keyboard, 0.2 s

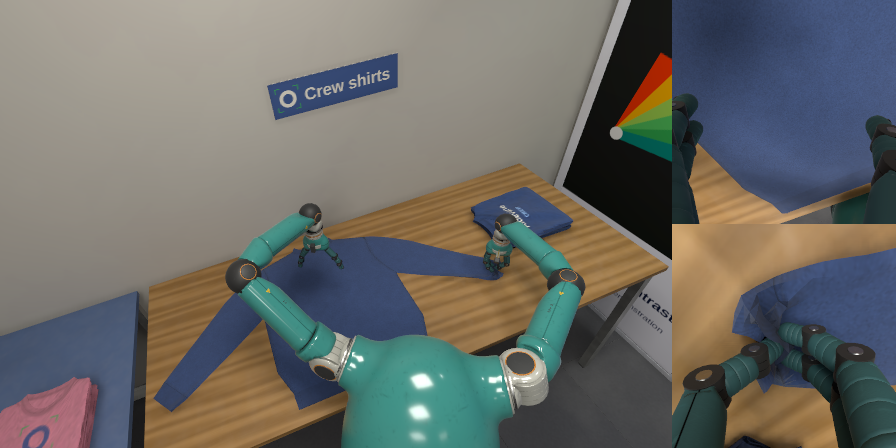R 490 1164 957, -1 100 1, -93 -1 37, 0, tips 0 -9 145, 12 4 147, -12 4 147. L -167 983 882, 0 100 0, 97 0 -23, 126, tips 0 75 145, 12 -74 147, -12 -74 147. Base. Camera 1185, -8 67 74, 99 11 0

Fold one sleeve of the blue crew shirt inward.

R> a9 r17 s3 q1
